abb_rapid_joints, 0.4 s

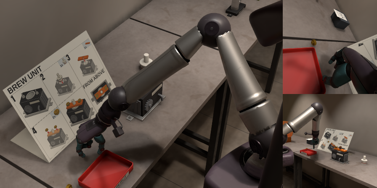R joints 4 52 51 98 -52 18 3, 483 348 65, 0 -2 -100, 41 91 -2, 25, tips 15 19 124, 15 74 125, 6 44 74, -10 40 66, -22 39 59. Torso joints 699. Base. Camera -381 792 1167, 60 -45 -66, -61 -79 0
MoveAbsJ [3.9,51.9,50.5,98.4,-51.5,18.1,3.0], vmax, fine, tool0;
g_MoveTo 24.7;
Set_thumb [15.1,19.2,124.3];
Set_index [15.1,74.0,125.4];
Set_middle [6.2,43.8,73.8];
Set_ring [-9.9,40.4,66.1];
Set_little [-21.7,39.2,59.5];
Set_torso [699.1];
Set_base [0.0,0.0,0.0];

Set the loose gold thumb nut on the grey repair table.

MoveAbsJ [4.3,73.5,72.8,82.5,-47.9,44.5,-38.7], vmax, fine, tool0;
g_MoveTo 24.9;
Set_thumb [15.0,19.6,124.0];
Set_index [15.0,74.2,125.4];
Set_middle [6.0,43.4,74.2];
Set_ring [-9.9,40.4,66.2];
Set_little [-21.3,39.2,59.0];
Set_base [0.2,-0.1,0.0];
